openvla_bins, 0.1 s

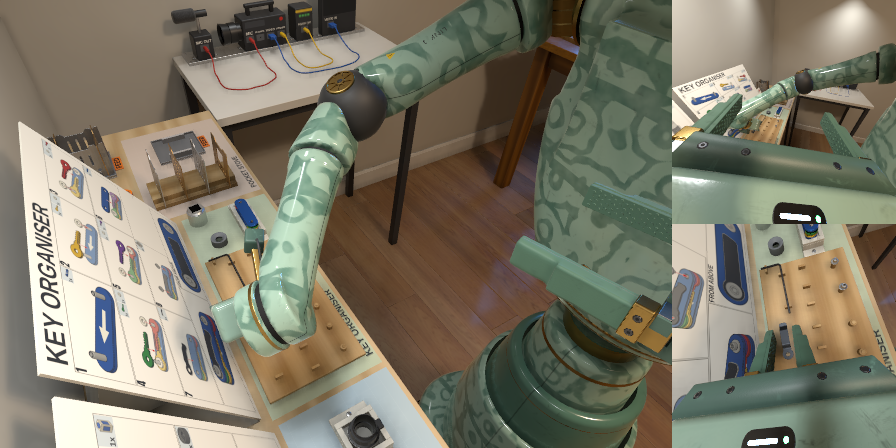R -133 120 653, -34 13 93, 87 -33 36, 24. L 176 1 326, -67 -46 58, 74 -36 57, 110. Base. Camera 577, 1 -73 -69

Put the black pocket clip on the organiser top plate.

128 129 129 128 128 128 55 128 128 128 128 128 128 255 128 128 128
